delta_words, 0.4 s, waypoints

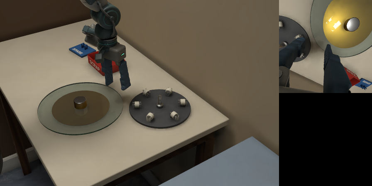R -113 689 1046, 0 100 0, -82 0 57, 57. Base. Camera 777, -1 58 82, 100 2 0

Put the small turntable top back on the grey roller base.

R left 104 down 3 near 15 cw 4 B500500500
